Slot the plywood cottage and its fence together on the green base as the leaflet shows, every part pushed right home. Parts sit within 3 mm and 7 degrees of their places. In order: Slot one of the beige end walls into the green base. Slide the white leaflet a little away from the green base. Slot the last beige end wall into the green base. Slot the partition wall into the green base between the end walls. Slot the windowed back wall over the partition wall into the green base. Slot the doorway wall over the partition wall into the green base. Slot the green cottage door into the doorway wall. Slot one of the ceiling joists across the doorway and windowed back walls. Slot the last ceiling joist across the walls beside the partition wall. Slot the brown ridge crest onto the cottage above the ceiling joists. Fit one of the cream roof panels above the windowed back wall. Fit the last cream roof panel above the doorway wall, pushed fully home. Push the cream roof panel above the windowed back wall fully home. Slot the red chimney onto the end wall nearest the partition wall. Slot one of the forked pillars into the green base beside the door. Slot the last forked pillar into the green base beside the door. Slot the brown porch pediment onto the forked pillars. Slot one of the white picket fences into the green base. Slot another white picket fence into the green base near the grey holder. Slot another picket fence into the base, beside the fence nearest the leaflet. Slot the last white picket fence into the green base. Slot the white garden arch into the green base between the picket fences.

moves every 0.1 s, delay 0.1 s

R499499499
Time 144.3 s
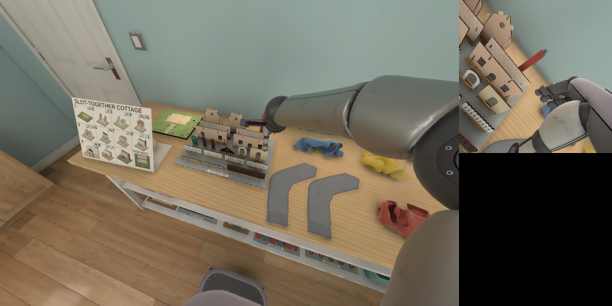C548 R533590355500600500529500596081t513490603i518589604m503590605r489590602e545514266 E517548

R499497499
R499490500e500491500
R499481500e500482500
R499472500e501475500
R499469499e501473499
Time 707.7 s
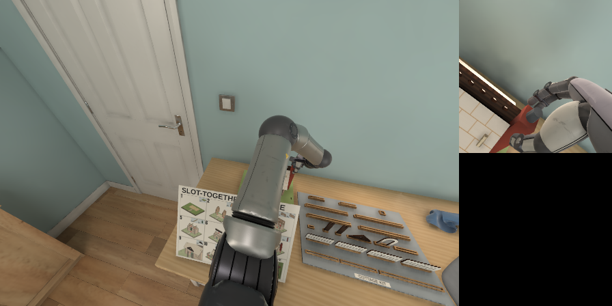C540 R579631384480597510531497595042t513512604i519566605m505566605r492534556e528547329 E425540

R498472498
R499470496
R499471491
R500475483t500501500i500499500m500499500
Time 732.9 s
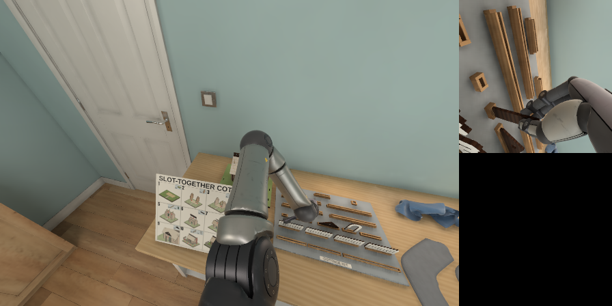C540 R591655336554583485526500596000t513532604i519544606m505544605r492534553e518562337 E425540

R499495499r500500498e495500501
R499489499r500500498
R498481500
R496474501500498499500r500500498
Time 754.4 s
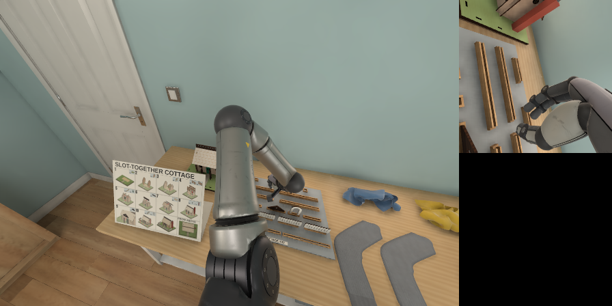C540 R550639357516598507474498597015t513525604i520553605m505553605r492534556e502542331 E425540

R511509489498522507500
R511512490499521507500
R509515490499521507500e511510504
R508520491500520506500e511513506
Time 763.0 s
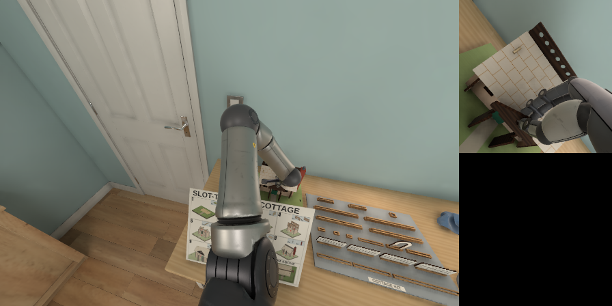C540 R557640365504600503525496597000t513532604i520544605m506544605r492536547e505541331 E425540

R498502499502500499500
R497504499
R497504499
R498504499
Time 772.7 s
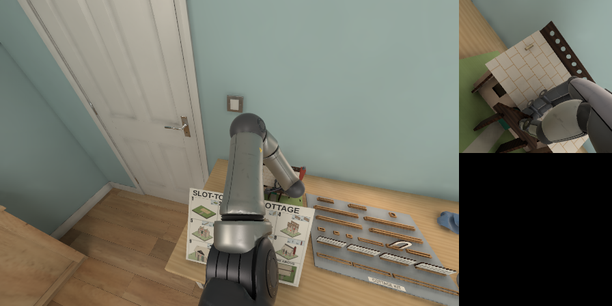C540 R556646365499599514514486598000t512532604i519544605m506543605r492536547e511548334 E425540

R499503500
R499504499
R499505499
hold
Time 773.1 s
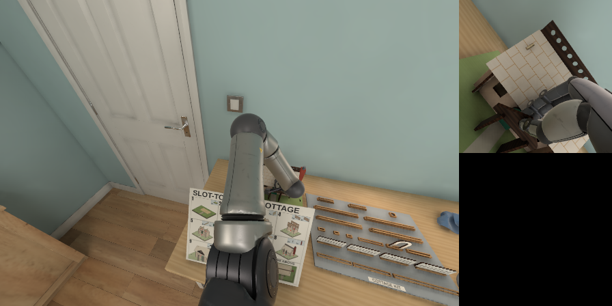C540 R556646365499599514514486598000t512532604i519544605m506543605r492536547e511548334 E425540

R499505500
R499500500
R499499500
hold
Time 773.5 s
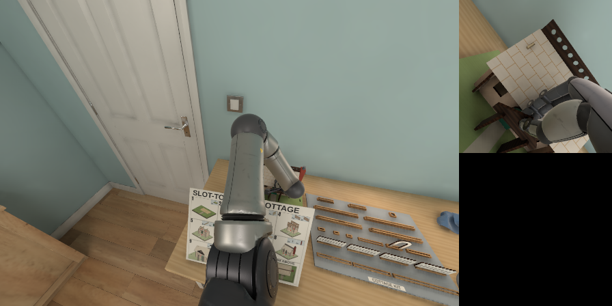C540 R556647365499599514514486598000t512532604i519544605m506543605r492536547e511548335 E425540

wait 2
Ri498490496m499491495
Rt502523489i498489495m499490494
R499500499t503525488i498488495m498489494
R499501499t503525487
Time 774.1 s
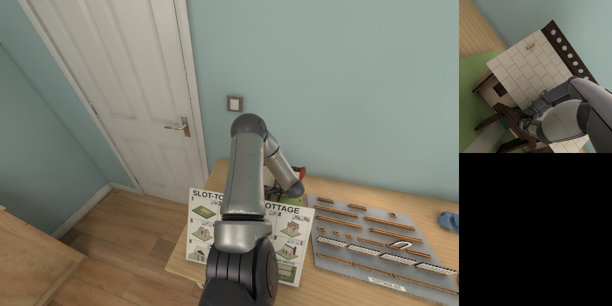C540 R556646365499599514514486598000t512533604i518544605m507543605r492536547e511548334 E425540

R499502499
Ri499487494
R499503500m497488493
R498503500500501500500
R498504500
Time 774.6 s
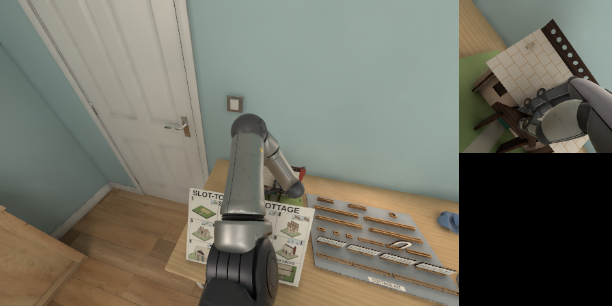C540 R556647365499599515515486598000t514532604i524543605m505542605r492536547e511548334 E425540

R499499500500500500500
Ri493487493
hold
R499500499
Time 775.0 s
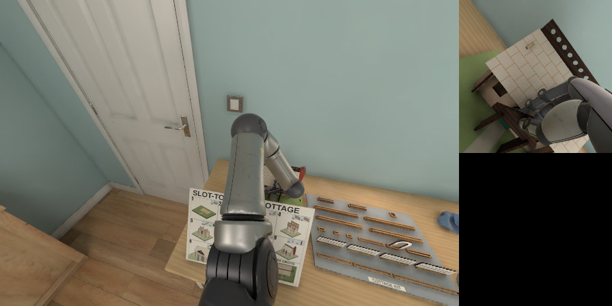C540 R556647365499599514515486598000t513533604i519544605m503543605r492536547e511548334 E425540

Ri501488495m501487492
hold
hold
R498501499t500524488i496487494m499488493
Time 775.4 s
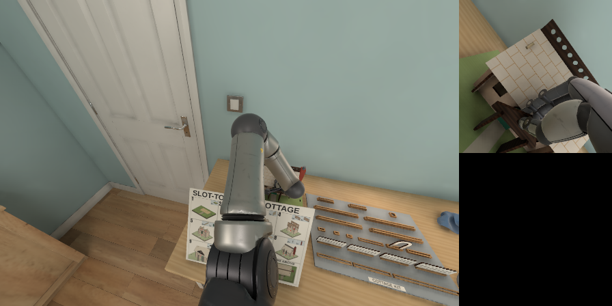C540 R556647365499599515515486598000t514533603i521544605m505543605r492536547e511548334 E425540

R497503500
R496503500
R496503500
R496503500
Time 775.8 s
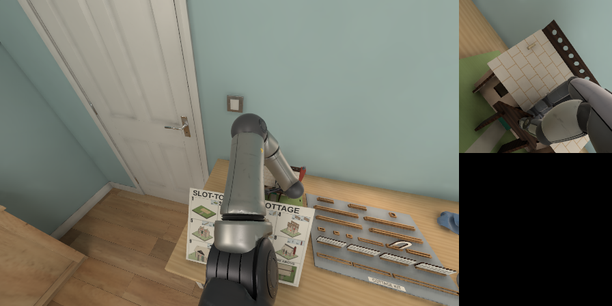C540 R556647365500599515515486598000t513533603i514544605m505543605r492536547e511548334 E425540

hold
R499503500
R501503499
R502503498t499524488
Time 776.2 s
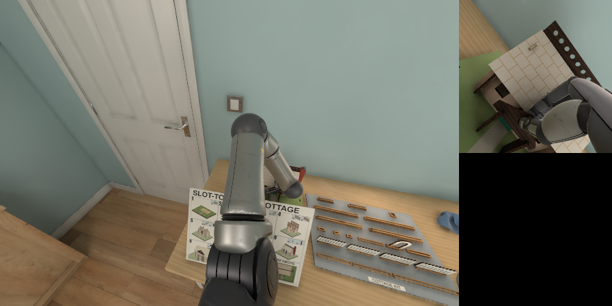C540 R555647365499599515515485598000t514533603i514544605m505543605r492536547e511548334 E425540

R504503498
R504503498
hold
R500500499
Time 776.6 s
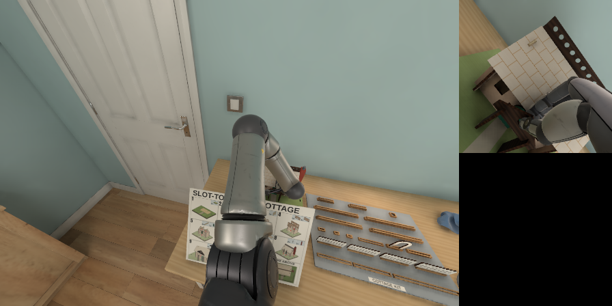C540 R557648365499599515515486598000t513533603i514544605m505543605r492536547e512549334 E425540

R498501500t498524488
hold
R497501500
hold
hold
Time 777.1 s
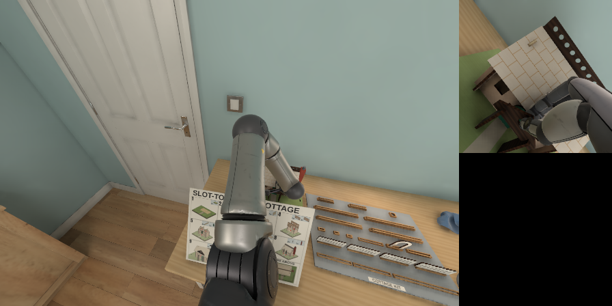C540 R556648365499599515515486598000t512533603i514544605m505543605r492536547e512549334 E425540

Rt498524489i502486494
hold
hold
Rt497524488i500488494
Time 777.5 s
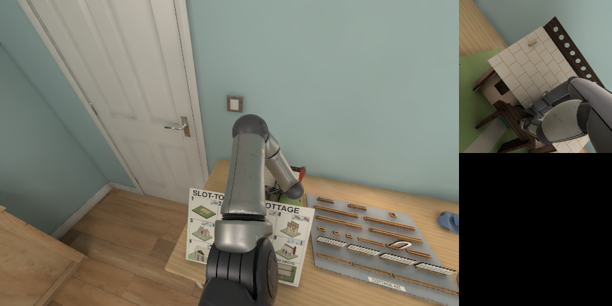C540 R556648365500599515515486598000t512533604i517544605m506543605r492536547e512549334 E425540

hold
Rt498526486m498487492
hold
Ri498488495m498486492
R498502499
hold
R499503499
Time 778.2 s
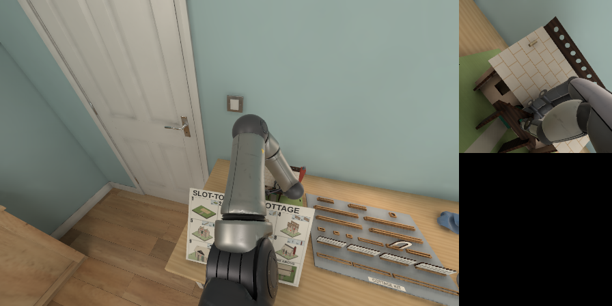C540 R556648365500599515515486598000t511534603i519545606m505543606r492536547e512549334 E425540

R499504500
hold
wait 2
R498501499500500500500
R498499499t500525487m498485491
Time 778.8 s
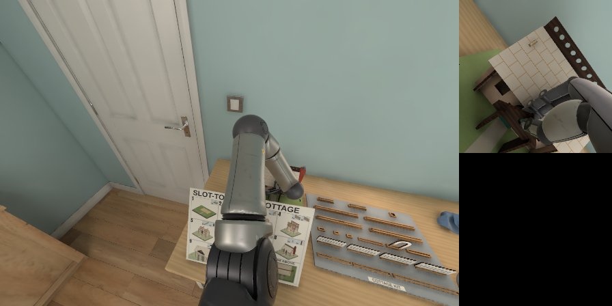C540 R556648365500599515515485598000t511534603i519545606m505543606r492536547e513549335 E425540

R498499499
R498499499t500519491i498490496m499489493
Rt500507498i500497499m499496498
Rt500499500i500501500m500501500
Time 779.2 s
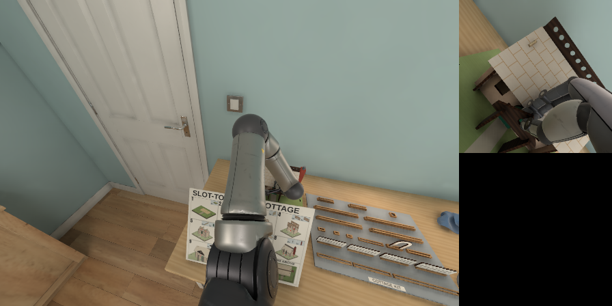C540 R556648365500599515515485598000t511534603i519545606m505543606r492536547e512548334 E425540

Rt500498500i500502500m501502500
Rt500497500i500503500m501503500
Rt500496500i500504500m500504500
Rt500494500i500506499m501508499r500499504
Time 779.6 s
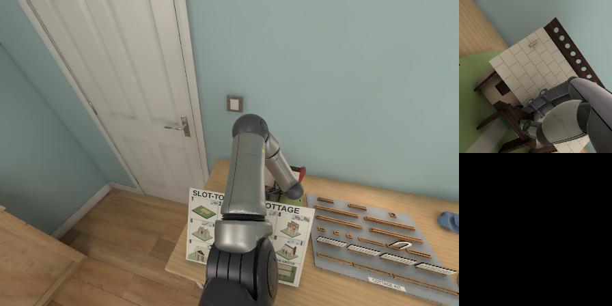C540 R556648365500599515515485598003t511531604i520548606m505546606r492536547e512548334 E425540

Rt501497500i500504499m501509499
Ri500502500m501509500r500499504
Rm500508501r500499504
Rt501500501r500499504
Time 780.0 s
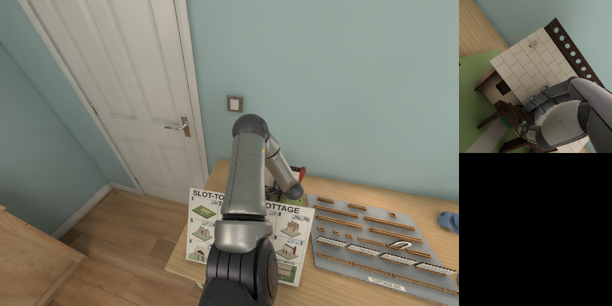C540 R556648364500599515515485598012t512527604i520552605m505550603r492535551e512548334 E425540

Rm500507502
R499499500r500500502
Rm500507503
R499498499
R499495499m500506503
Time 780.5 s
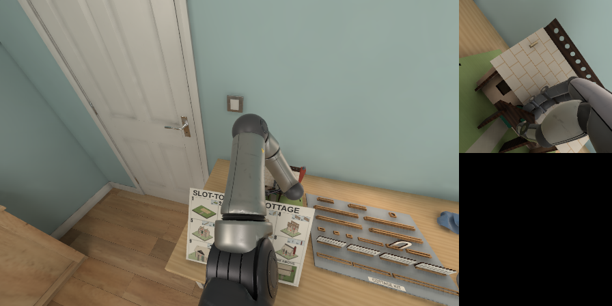C540 R556648364500599515515485598013t513527605i520552606m505552604r492534555e512548334 E425540

R499491499
R499485499
R499481499m500499500e491490496
R499484498m500495499
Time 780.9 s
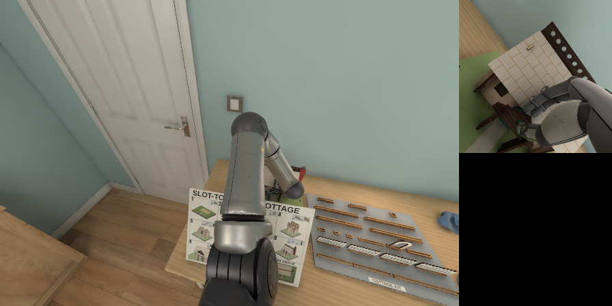C540 R556645364499599515515485598016t513527605i520552606m505558607r492534555e511546333 E425540

hold
Rm500496499
Rm500498499
R500499500
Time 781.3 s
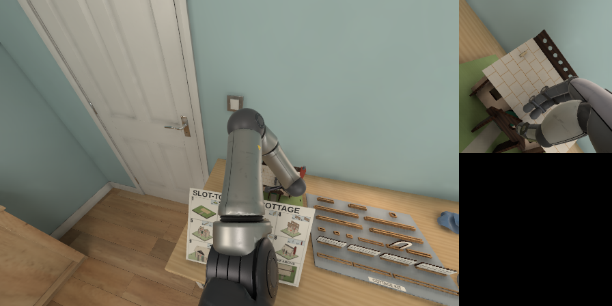C540 R556641364500599515515485598014t513527605i520552606m505553606r492534555e509544333 E425540

hold
R499495499
R499489499
R500480499
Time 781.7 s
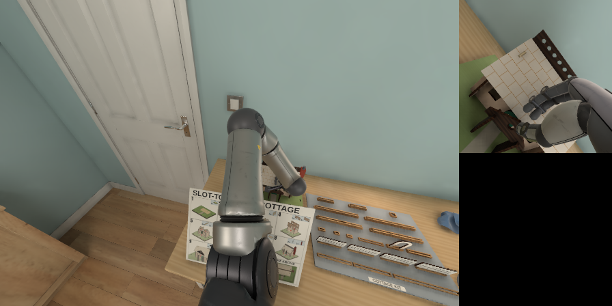C540 R556641364499599515515485598013t513526605i520552606m505552605r492534555e509544332 E425540

R502473498
R506466496t500497500i500502500m500503500e489484492
R511461494e489485492
R518457491m500502500e491487493
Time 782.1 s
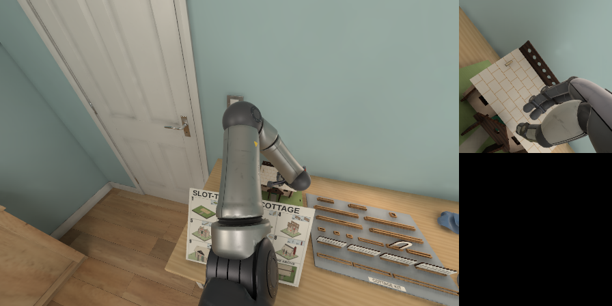C540 R557631363500599515515485598015t513525605i520553606m505553605r492534555e506539330 E425540

R525454487i500501500e497489494
R534454481e504494496
R541456476499501500500e512500499
R547461471498502500500e519506503
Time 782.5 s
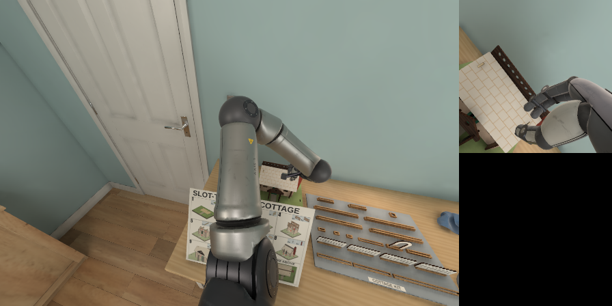C540 R567616359500599515515485598018t512524605i520554606m505555605r492534555e505535328 E425540

R549466466497502500500e526511505
R550474461497503500500e533517507
R550481456496503500500
R547490451496504499500
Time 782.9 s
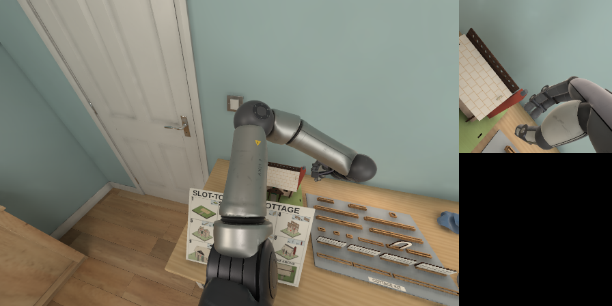C540 R584605347500599512518488598018t512524605i520554606m505555605r492534555e513538329 E425540

R543501447495504499500
R534514447495504499500
R525528449495503500500e540519492
R516541454495503499500e535510488
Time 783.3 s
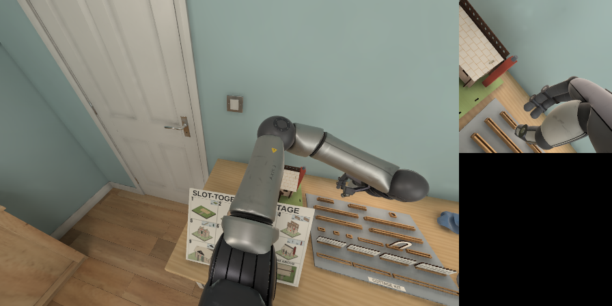C540 R598607329500600507522494597018t512524605i520554606m505555605r492534555e528548330 E425540

R509552460496503499500
R504558468496503499500
R500560477
R498557484498502500500
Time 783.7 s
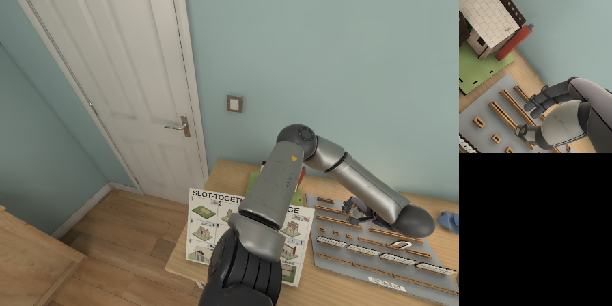C540 R602624317500600502525498597018t512524605i520554606m505555605r492534555e539551326 E425540

R497552490498501500500
R498545493
R498539495
R498531497
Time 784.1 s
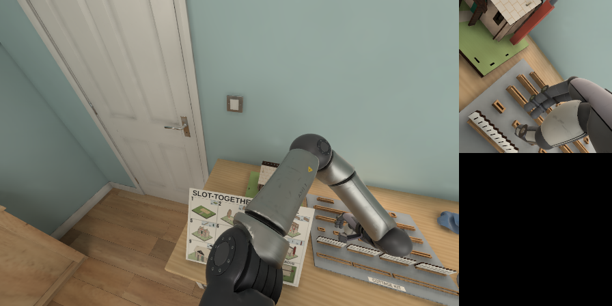C540 R601642313500600501526499597018t512524605i520554606m505555605r492534555e547555322 E425540

R498523498
R498517499
R499514499
R499511499
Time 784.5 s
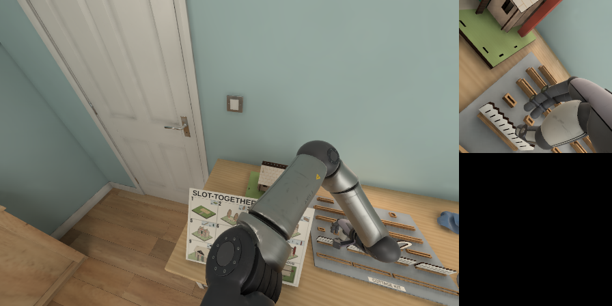C540 R601651313500600500526500597018t512524605i520554606m505555605r492534555e551558319 E425540

hold
hold
hold
hold
R499505500
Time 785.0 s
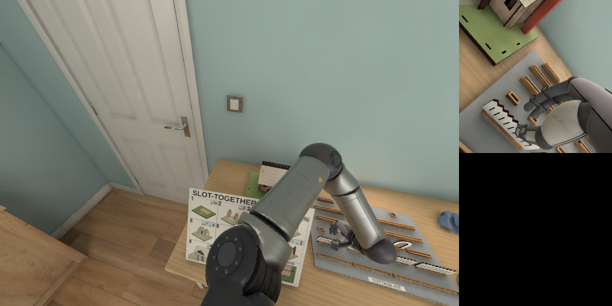C540 R601653313500600500526500597018t512524605i520554606m505555605r492534555e553559318 E425540

R500512501499501499500
R500518501
R499519501t500506500i500495500m500496500
R499516500500500500500i500494500m500495500
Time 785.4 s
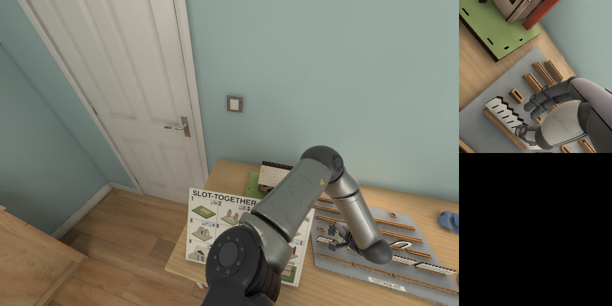C540 R601658313501600499527500596018t512524605i520554606m505555605r492534555e554561318 E425540

R499512499t500506500i500494500m500495500
Rt500506500i500493500m500495500
Rt500506500i500494500m500495500
R499500500t500506500i500494500m500495500
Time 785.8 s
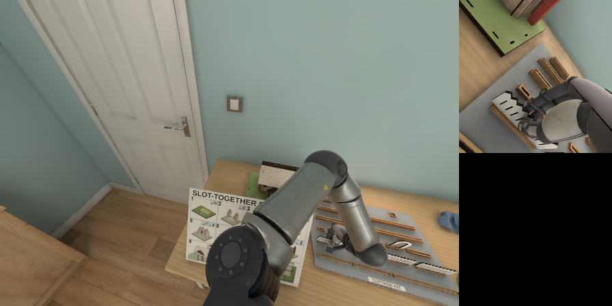C540 R601662313500600500527500596004t513531605i520547606m505549605r492534555e556563316 E425540

Rt500502499i500497499m500495500
Rt500505498i499496498m500499499
Rt501511496i498494498m500497498r500500499
Rt502518493i498494497m500496497r500500497
